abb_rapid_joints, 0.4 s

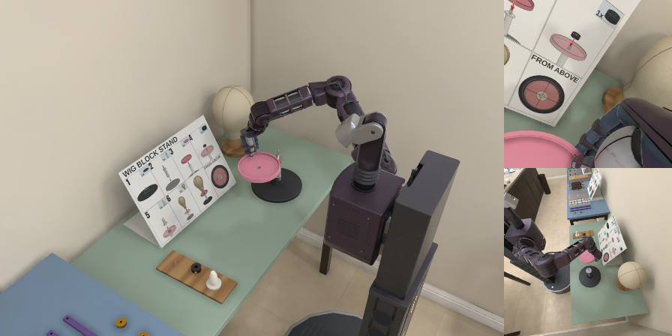R joints 117 41 -125 95 -92 65 -106, 546 -196 183, -24 10 -97, 90 -35 -26, 0, tips 14 32 104, 18 43 105, 4 42 105, -11 38 102, -23 40 91. Torso joints 578. Base. Camera -241 983 1288, 42 -64 -64, -83 -55 0
MoveAbsJ [117.3,41.4,-124.9,95.2,-92.5,65.4,-105.7], vmax, fine, tool0;
g_MoveTo 0.0;
Set_thumb [13.9,32.5,103.8];
Set_index [18.0,43.5,105.1];
Set_middle [4.5,42.4,105.3];
Set_ring [-10.7,38.5,102.0];
Set_little [-23.0,40.2,91.2];
Set_torso [577.7];
Set_base [0.0,0.0,0.0];

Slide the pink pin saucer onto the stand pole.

MoveAbsJ [119.0,50.9,-122.3,89.1,-86.3,64.7,-137.1], vmax, fine, tool0;
Set_thumb [14.5,58.6,90.3];
Set_index [16.6,29.2,97.4];
Set_middle [4.3,34.9,101.5];
Set_ring [-10.7,38.3,101.9];
Set_little [-23.1,40.8,91.7];
Set_base [-0.1,0.0,0.0];
